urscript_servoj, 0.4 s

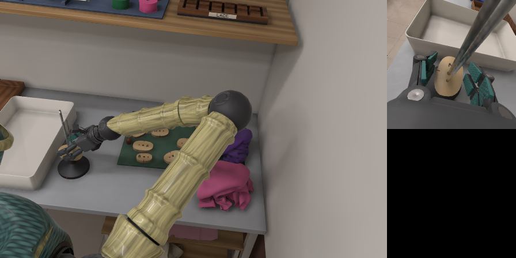R joints 118 29 51 119 -27 -11 -57, 616 122 114, 1 78 -62, 100 -2 -1, 70. Torso joints 562. Base. Camera -204 -416 1058, 74 6 -67, 15 -99 8
servoj([2.0568, 0.5145, 0.8866, 2.0838, -0.4718, -0.1890, -1.0012])
rq_move(95)
set_torso([0.562])
set_base([0.000, 0.000, 0.0000])

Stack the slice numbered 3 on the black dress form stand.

servoj([2.2581, 0.4594, 0.7906, 2.0857, -0.4453, -0.3114, -0.9156])
set_base([0.000, 0.000, 0.0002])
